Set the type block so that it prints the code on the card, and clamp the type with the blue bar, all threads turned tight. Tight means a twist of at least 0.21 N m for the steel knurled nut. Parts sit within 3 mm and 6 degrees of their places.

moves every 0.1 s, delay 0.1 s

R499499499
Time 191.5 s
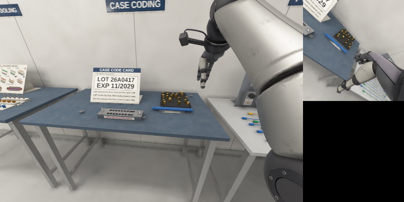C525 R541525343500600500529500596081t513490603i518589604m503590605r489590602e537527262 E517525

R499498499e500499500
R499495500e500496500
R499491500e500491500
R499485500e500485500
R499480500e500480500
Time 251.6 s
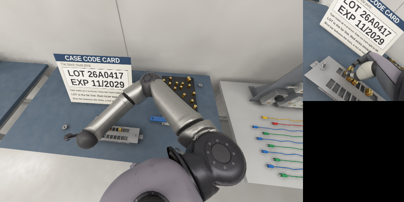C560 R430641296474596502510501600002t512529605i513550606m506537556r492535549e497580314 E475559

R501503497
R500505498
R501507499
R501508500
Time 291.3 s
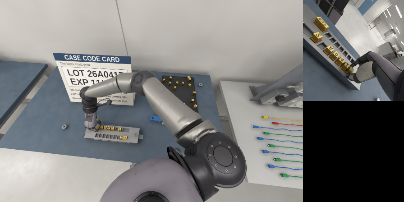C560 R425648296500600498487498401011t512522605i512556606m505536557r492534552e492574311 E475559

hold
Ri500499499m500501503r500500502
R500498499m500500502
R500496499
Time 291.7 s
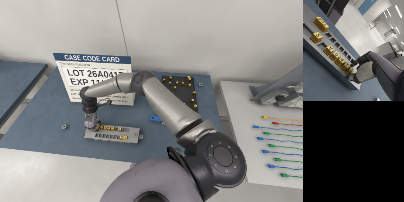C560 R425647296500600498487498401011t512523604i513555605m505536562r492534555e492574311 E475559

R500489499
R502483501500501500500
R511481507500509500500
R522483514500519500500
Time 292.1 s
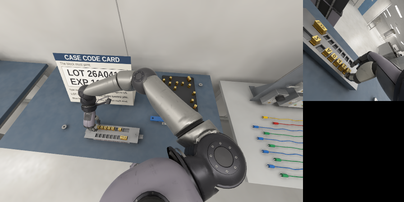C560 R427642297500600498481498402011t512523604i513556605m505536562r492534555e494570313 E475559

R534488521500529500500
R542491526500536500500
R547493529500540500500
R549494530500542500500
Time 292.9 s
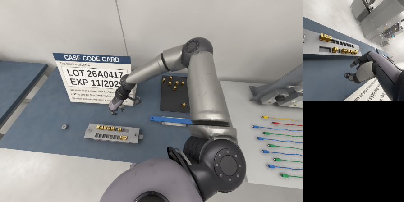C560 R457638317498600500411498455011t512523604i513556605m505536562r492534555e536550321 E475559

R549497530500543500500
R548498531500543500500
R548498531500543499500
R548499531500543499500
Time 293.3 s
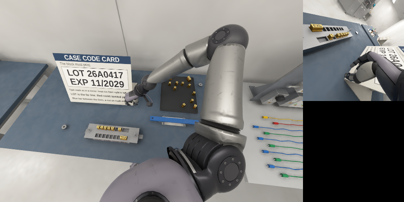C560 R474638328498600500400498507011t512523604i513556605m505536562r492534555e547540315 E475559

R549499531500543499500
R549499532500543499500
R549499532500543499500
R549500532500543499500
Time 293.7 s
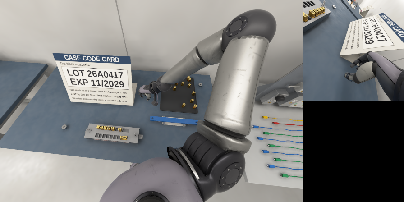C560 R492637339498600500418498557011t512523604i513556605m505536562r492534555e549531310 E475559

R549500532501543498500
R549500532501543498500
R548500532500543498500
R548501532500543499500
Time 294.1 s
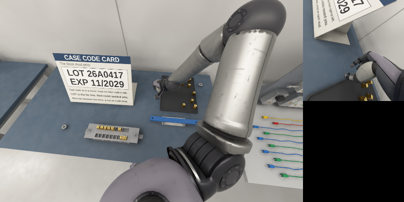C560 R510638351499600501458499591011t512523604i513556605m505536562r492534555e545527307 E475559

R548501532500543499500
R548502532500543499500
R548502532500543499500
R547502532500543499500
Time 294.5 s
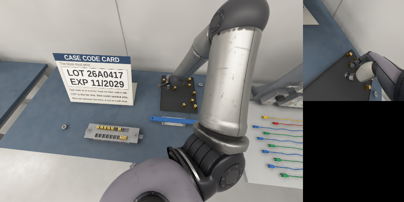C560 R530639363499600500518500598011t512523604i513556605m505536562r492534555e535527309 E475559

R547503532500543499500
R548503531500543499500
R548504532500543499500
R543503534501541500500e414590508
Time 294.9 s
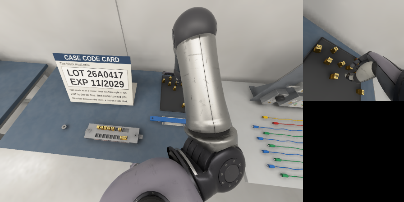C560 R548640372501600499562500579011t512523604i513556605m505536562r492534555e511538313 E475559

R533503535502538501500e444597507
R530505530500536500500
R529508523499532500500
R527508518500527499500
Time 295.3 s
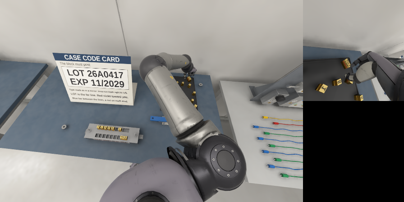C560 R561641384499600500590501544011t512523604i513556605m505536562r492534555e501568316 E475559

R521508513500520499500
R515509509500515499500
R509508504
R504507501501504500500
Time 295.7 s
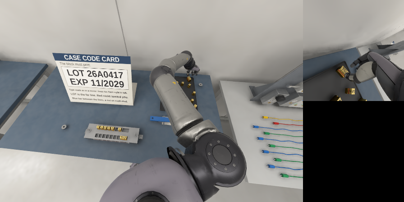C560 R567645388500600499597500525011t512523604i513556605m505536562r492534555e508577319 E475559

hold
R499501499
hold
hold
R498503498
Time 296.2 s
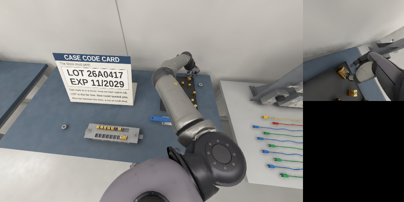C560 R568646388500600500597500524011t512523604i513556605m505536562r492534555e509578319 E475559

R496507497500499500500
R496511497
R498511498
R499509499
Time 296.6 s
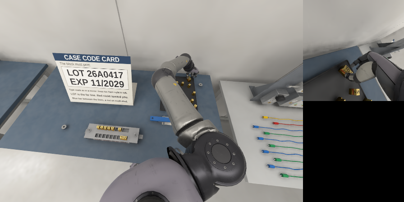C560 R567650388500600500597500524011t512523604i513556605m505536562r492534555e509580319 E475559

R500507499
Re504496502
Re507485504
Re510479506
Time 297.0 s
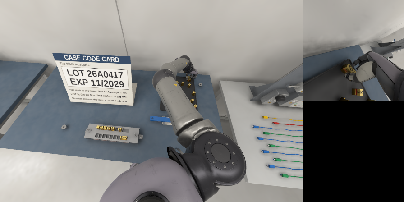C560 R567651388500600500597500525011t512523604i513556605m505536562r492534555e510579320 E475559

Re513476506
Re514477505
Re515479505
hold
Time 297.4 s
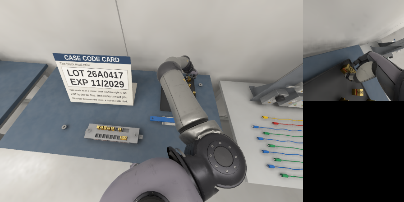C560 R567652388500600500597500525011t512523604i513556605m505536562r492534555e515571322 E475559

hold
Re522481503
R499499499e529479505
Re532479504
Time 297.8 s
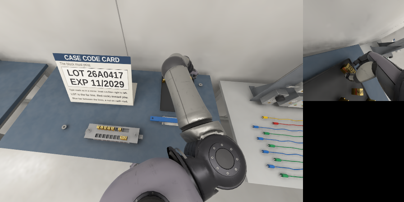C560 R567652387500600500597500524011t512523604i513556605m505536562r492534555e521566323 E475559

Re526486502
Re526489501
Re526491500
Re527493499
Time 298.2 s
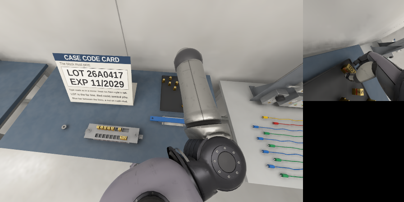C560 R567652388500600500597500524011t512523604i513556605m505536562r492534555e530561323 E475559

Re528496499
Rt500505500i500496500e526498498
R500499499
R499500499t500505500
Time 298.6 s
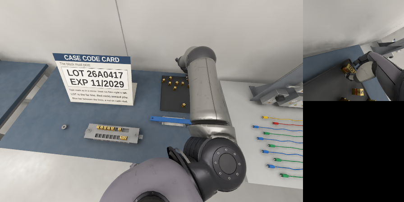C560 R567651388500600500597500524007t512526605i513553605m505536562r492534555e538560322 E475559

Rt500505500i500496500
Rt500505500i500496500
Rt500499500i500497500
R500496499t501504499i501496499
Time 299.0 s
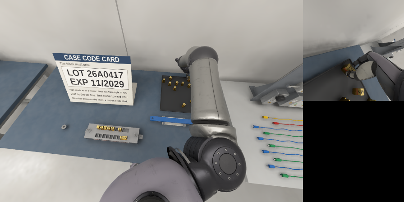C560 R567652388500600500597500525004t512527605i513551606m505536562r492534555e539560323 E475559

R500489499t501508497i501493497m500500498r500500498
R498481497t501510497i501492497m500500497
R491473491500497500500t501511497i501491497r500500497
R481471483500494500500m500500497e494461491
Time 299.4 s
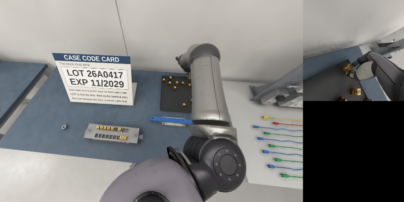C560 R566647387500600500597500525002t513529604i513550605m505536560r492534553e538555321 E475559

R469475472500490499500m500500497r500500498e485455487
R460481463500487499500r500500498e475455484
R454486457500485500500e466458482
R452489455500484500500m500500497r500500498e460464480
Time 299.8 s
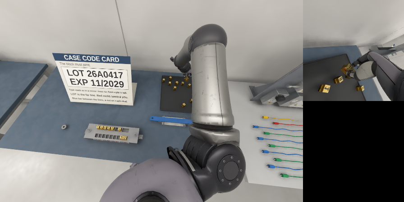C560 R551639374500600501591500542001t513530605i513550605m506536557r492534550e530539316 E475559

R452491454500484500500
R452493454499484500500
R452493455499484500500m500501498r500501498e450480472
R452494455499485500500e450484468
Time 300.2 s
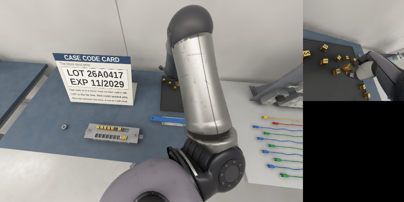C560 R534637359500600501581499559002t513530605i513550605m506537554r492534548e512530307 E475559

R452495455500485500500e456486467
R453496454499485500500e471486470
R453497454499484500500r500501499e491483477
R453497455499484500500e506482485
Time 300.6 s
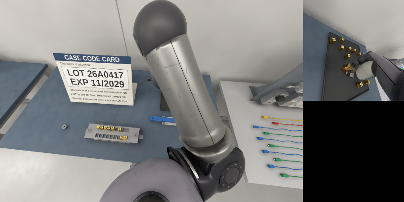C560 R520636345501600500570499571002t513530605i513550605m506538553r492535547e501524297 E475559

R452497456500483501500e510485490
R451497456500484501500e507489492
R450497456500484501500e501493492
R450497455500484500500e498497494
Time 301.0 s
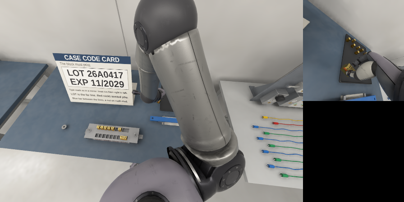C560 R500635327500600500552500585002t513530605i513551605m506538553r492536547e502520293 E475559

R451498455500483500500e495500495
R452499455500484500500e493503498
R452500455499484500500e490507500
R452500456499484501500e488510503
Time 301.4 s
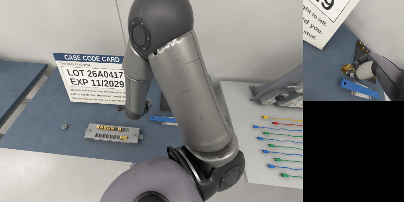C560 R485635313501600501536499593002t513530605i513551605m506538553r492536547e500521292 E475559

R452501457499484501500e485513503
R456502460500485501500e484516505
R461503464500487500500e485519507
R467503469500489500500e488521511
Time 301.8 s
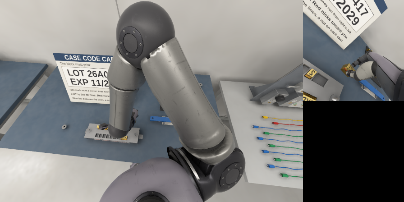C560 R468636298500600501517499599002t513530605i513550605m506538553r492536547e494526293 E475559

R474505476499491500500e491522514
R482506483499494501500e494521514
R490507491e496518512
R496506496e499515511
